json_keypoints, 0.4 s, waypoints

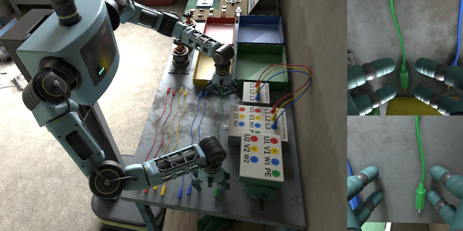R 501 -210 14, 0 0 -100, 100 4 0, 61, tips 19 -39 128, 19 38 128, -19 38 128, -19 -39 128. L 497 244 27, 0 0 -100, -100 2 0, 20, tips 19 18 109, 19 -18 109, -19 -18 109, -19 18 109. Base. Camera 539 -645 894, -20 63 -75, 97 20 -9
{"right": {"points": [501.2, -209.5, 133.7, 460.2, -211.5, 13.9, 541.1, -208.1, 13.5], "thumb": [18.6, -39.4, 128.4], "index": [18.6, 37.8, 128.2], "middle": [-18.6, 37.9, 128.3], "ring": [-18.6, -38.6, 128.4]}, "left": {"points": [496.3, 243.7, 147.0, 476.6, 244.4, 26.9, 516.5, 243.6, 27.0], "thumb": [18.6, 18.0, 109.3], "index": [18.6, -18.2, 108.9], "middle": [-18.6, -18.2, 109.3], "ring": [-18.6, 18.1, 109.2]}, "base": [0.0, 0.0, 0.000]}

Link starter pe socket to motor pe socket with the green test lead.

{"right": {"points": [501.2, -208.8, 121.5, 463.1, -210.6, 1.6, 538.6, -207.3, 1.4], "thumb": [18.6, -34.8, 116.9], "index": [18.6, 34.9, 117.3], "middle": [-18.6, 35.0, 117.4], "ring": [-18.6, -34.8, 117.5]}, "left": {"points": [496.5, 243.7, 146.9, 476.8, 244.4, 26.8, 516.6, 243.6, 26.9], "thumb": [18.6, 17.9, 109.3], "index": [18.6, -18.1, 109.0], "middle": [-18.6, -18.7, 109.1], "ring": [-18.6, 18.1, 109.7]}, "base": [-0.1, 0.0, 0.000]}
